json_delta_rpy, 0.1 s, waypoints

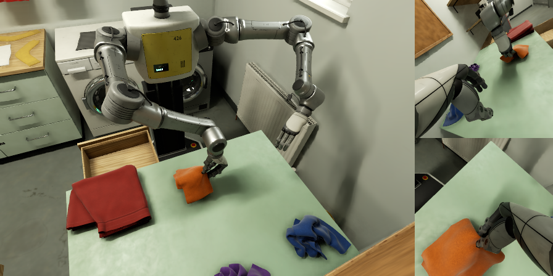R 562 24 879, -1 -50 -86, -1 86 -50, 4, tips 15 32 135, 25 51 135, 7 54 136, -11 51 132. L 603 364 986, 8 -15 -99, -50 85 -17, 50, tips 13 -18 134, 25 -84 135, 7 -84 135, -11 -84 132. Base. Camera 1065 -230 1748, -59 29 -75, 39 92 5

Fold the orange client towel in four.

{"right": {"position": {"x": 0.0, "y": 35.3, "z": -19.1}, "rotation": {"roll": -5.6, "pitch": -0.4, "yaw": -0.2}, "grip": 0.00, "thumb": {"thumb_x": 7.2, "thumb_y": 48.9, "thumb_z": -23.6}, "index": {"index_x": -8.1, "index_y": -22.3, "index_z": -12.5}, "middle": {"middle_x": -2.0, "middle_y": -15.0, "middle_z": -8.7}, "ring": {"ring_x": 0.0, "ring_y": 0.2, "ring_z": 0.0}}, "left": {"position": {"x": -3.3, "y": 3.9, "z": 2.2}, "rotation": {"roll": 0.3, "pitch": -0.2, "yaw": -1.5}, "thumb": {"thumb_x": -0.2, "thumb_y": 0.2, "thumb_z": 0.0}, "middle": {"middle_x": 0.0, "middle_y": -0.4, "middle_z": 0.0}, "ring": {"ring_x": 0.0, "ring_y": -0.1, "ring_z": 0.0}}, "base": {"forward": -0.3, "left": 0.0, "turn_left": 0.0}}
